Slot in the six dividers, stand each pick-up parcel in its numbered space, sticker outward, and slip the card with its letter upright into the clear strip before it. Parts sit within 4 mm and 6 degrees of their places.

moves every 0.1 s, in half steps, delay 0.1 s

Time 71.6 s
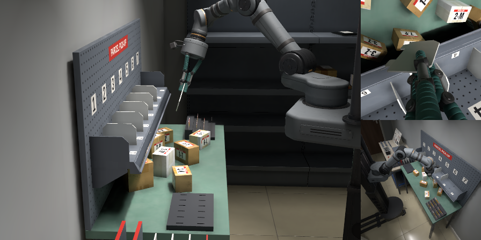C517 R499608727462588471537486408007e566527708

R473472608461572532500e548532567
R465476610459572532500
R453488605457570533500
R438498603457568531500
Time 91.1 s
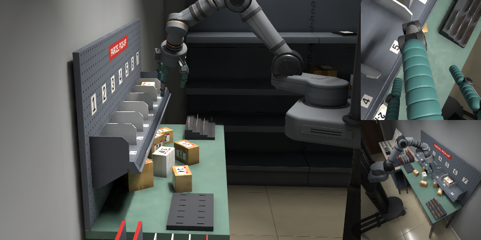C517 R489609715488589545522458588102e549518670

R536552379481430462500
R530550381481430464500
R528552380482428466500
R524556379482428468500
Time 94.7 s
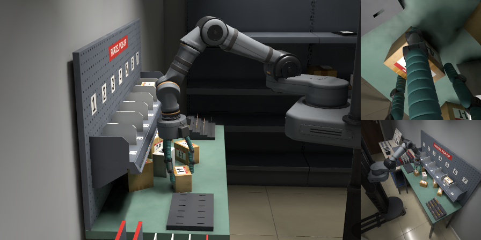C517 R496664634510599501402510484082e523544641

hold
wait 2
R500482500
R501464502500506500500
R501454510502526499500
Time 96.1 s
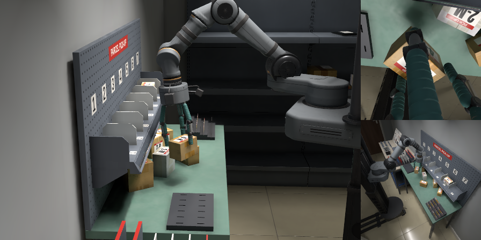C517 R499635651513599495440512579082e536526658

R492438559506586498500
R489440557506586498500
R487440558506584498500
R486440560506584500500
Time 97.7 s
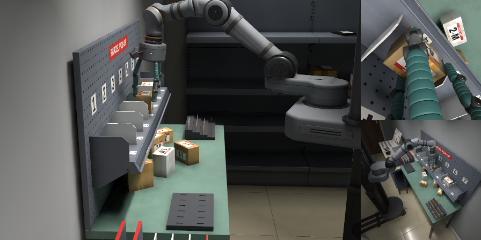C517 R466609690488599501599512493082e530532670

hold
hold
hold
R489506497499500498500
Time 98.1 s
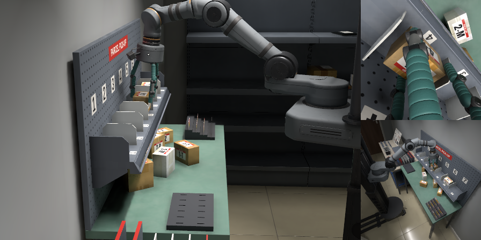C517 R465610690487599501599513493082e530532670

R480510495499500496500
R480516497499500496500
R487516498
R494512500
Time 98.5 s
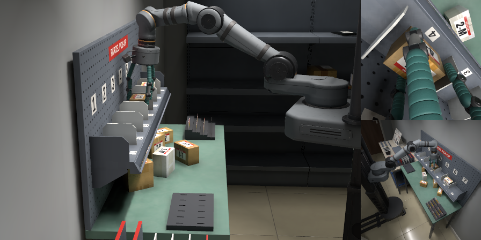C517 R461613689490600500599510493082e525539671

R498508501
hold
R500502500
hold
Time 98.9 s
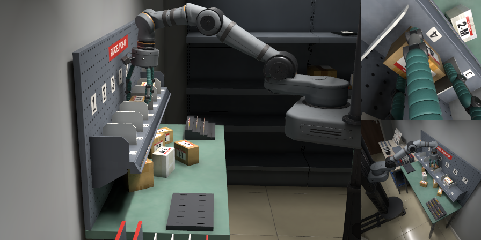C517 R461614689490599500599510493082e524539670

hold
R500502500500500500512
hold
hold
hold
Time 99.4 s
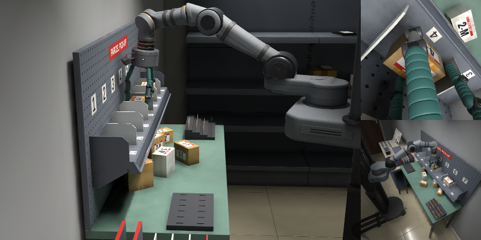C517 R461614689490599501599510493094e525539670

hold
hold
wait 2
R502472501
R511446501499498498503
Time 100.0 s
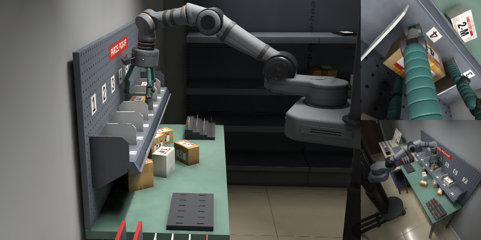C517 R461612689490599500599510493094e525539670

R540448503499488496500
R571470507500476494500
R597494512500466492500
R610520512499462488500
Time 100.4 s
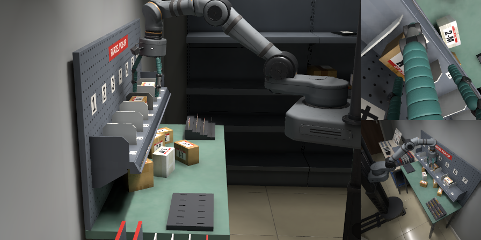C517 R475605691493600499599507509097e535527671

R602558514500464485500
R581588514501466483500
R566604512504468484500
R557608511504468486500
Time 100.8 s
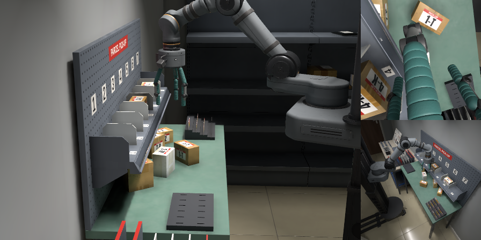C517 R494622694504600500594496535097e541524674

R553610510505470490500e483528520
R543606511504472493500
R532592510503476495500
R521572507504482499500
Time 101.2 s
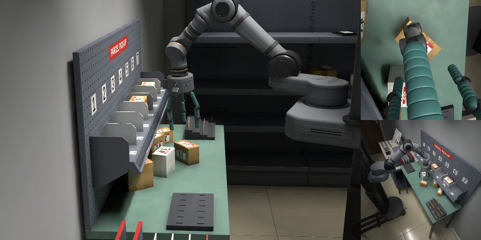C517 R504644696510599504583489554097e536531678

R511546503502488499500
R505522503
R502508501
hold
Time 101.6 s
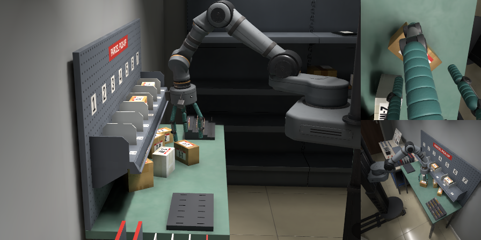C517 R505651697510599506580489559097e534534679

hold
hold
R501516502
R501532504500502500500
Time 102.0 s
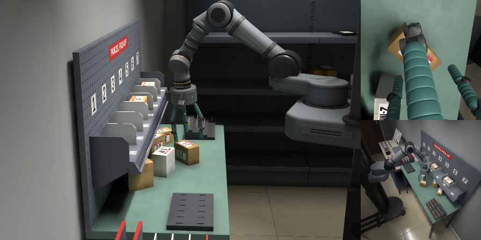C517 R505652697510599506580489558097e533534680

R501540504
R503540503
R504528501
R502514501
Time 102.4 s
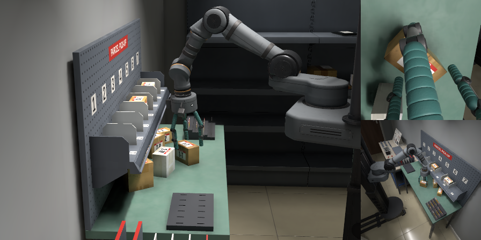C517 R506660698510599506581489558097e530540681

hold
hold
R500500500502500501476
hold
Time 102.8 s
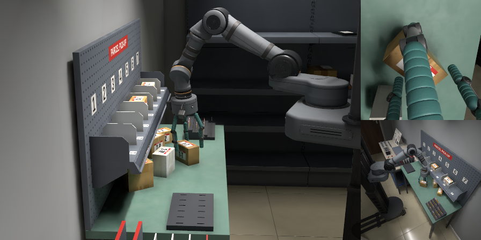C517 R506661698509599506581489557097e530540681

R499500498500500500500
hold
hold
hold
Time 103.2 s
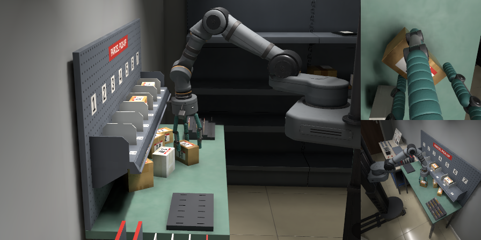C517 R506661698509599506581489557078e530540681

hold
R500500500500500500494
hold
hold
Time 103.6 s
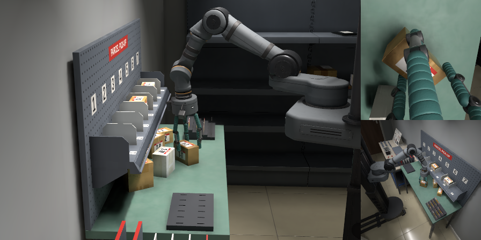C517 R506661698509599506581489557077e530540681

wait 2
R500480500
R499456498500496500500
R502426479499476496500
R502402456500452494500
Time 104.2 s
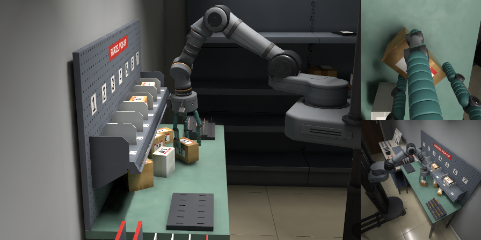C517 R506655697509599506579489560077e534533679

R499392432500440494500
R495396416498436494500
R486416402496436495500
R479432390495434495500
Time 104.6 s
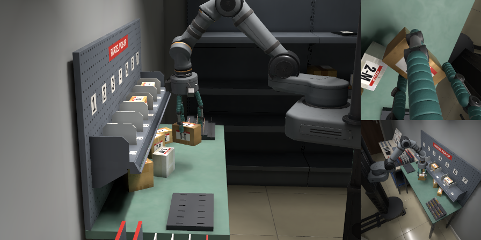C517 R505632682508599510544487589077e543520664

R474446381495432495500
R471454375495432495500
R469460376495434495500
R469462378493436498500
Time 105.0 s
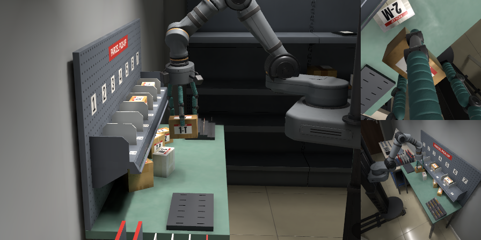C517 R499621656506599510494490599077e544517649

R469462376494434500500
R469462376494434500500
R467462376492436502500
R463462378492438502500
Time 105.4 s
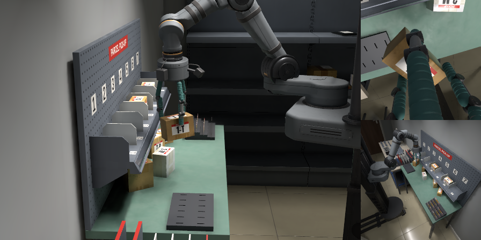C517 R492612628503600508447495584077e543517635

R461464380493440504500
R453468380493440506500
R438474385495440512500
R425482397496444516500
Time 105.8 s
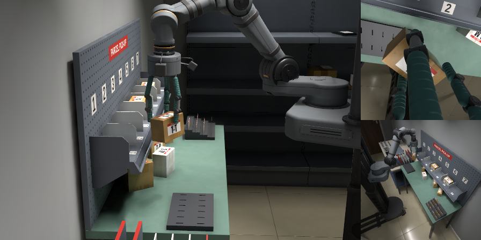C517 R483604602497600503414496552077e537523621

R416492426499450519500
R412498454504458520500
R413506481506466521500
R420512498506474519500
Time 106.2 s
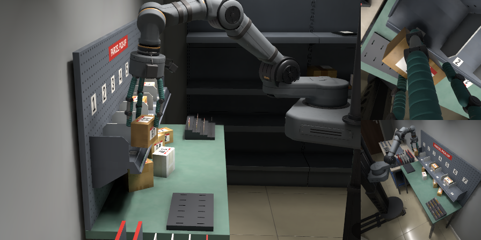C517 R465603587485599501403485518077e529532611

R441512506504484513500
R465508508502492508500
R485504504
hold
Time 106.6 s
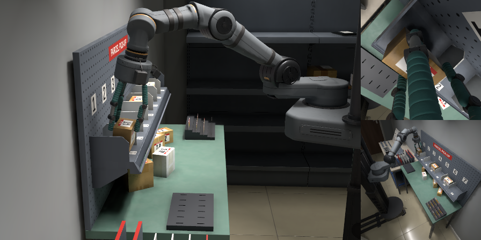C517 R454606587477597501403477507077e525536610

hold
hold
hold
R488506501501500502500
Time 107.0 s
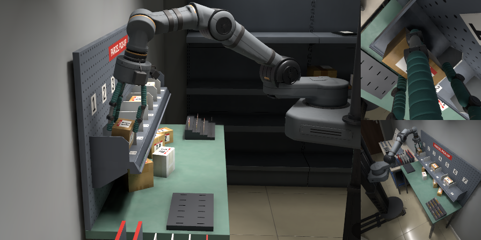C517 R454606588476597501403476507077e525536610

R478512504
R480516502
R488516501
R496514499
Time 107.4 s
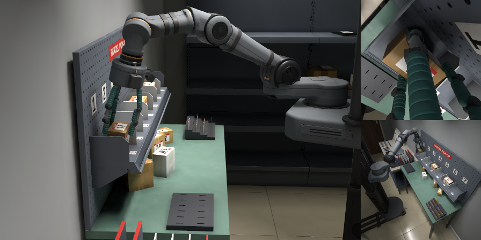C517 R450609588476597502403476507077e522540609

R500508500
hold
R500504500
R500504500500500500500
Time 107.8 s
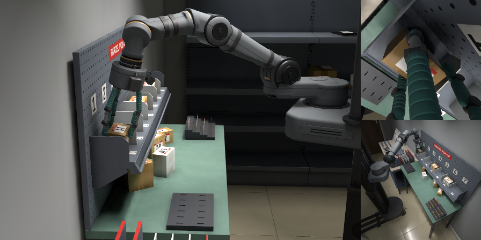C517 R450610588475597502403475507077e522540609

hold
hold
R500500500
hold
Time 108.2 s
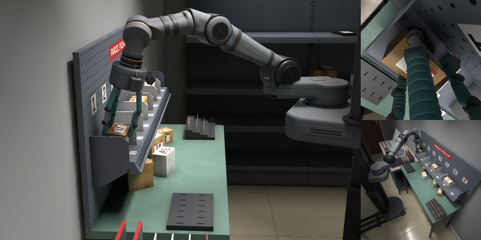C517 R450610588475597502403475507077e523540610

hold
hold
R500500500500500500510
R500500500500500500507
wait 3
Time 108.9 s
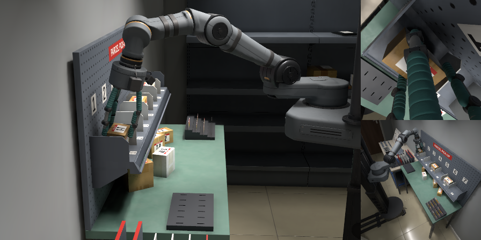C517 R450610588475597502403475507079e523540610

hold
hold
R494504500501500502500
R487508499499500504500
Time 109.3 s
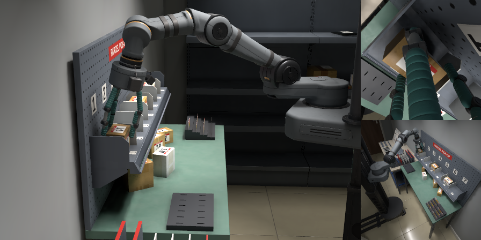C517 R450610588475597502404475507084e522540609

R487506499499500504500
R494504502501500502508
hold
R500500500
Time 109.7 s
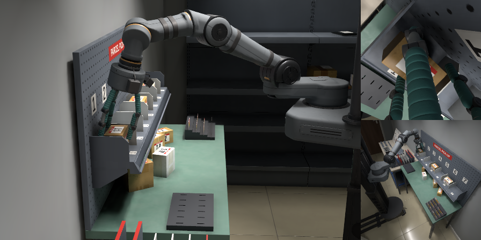C517 R448611588473596502404473507092e522540610

hold
hold
hold
R508472500
R516446499500504500493
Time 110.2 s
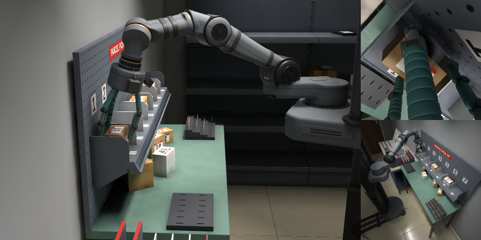C517 R449609588473596502404473507092e523539610

R526450505495516497500
R535470513490532493500
R545486525485548485500
R554494530482562482500
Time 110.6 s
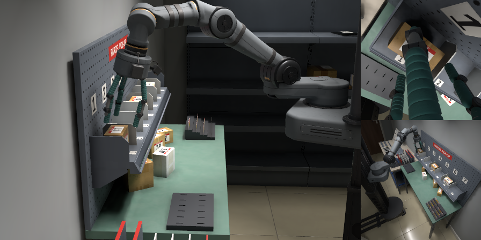C517 R456601591478598501407479530085e527533612

R565498538481570478500
R572500542482576472500
R573504544483578470500
R569510545485578469500
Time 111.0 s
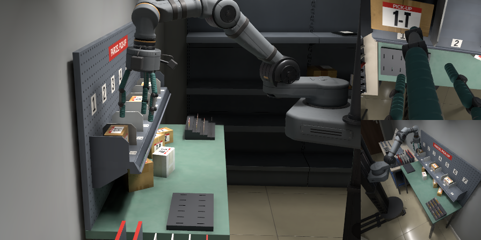C517 R471601599495600495437501577085e530527621

R563516546486580466500
R559520547488580466500
R553524545490576463500
R546528545491576463500
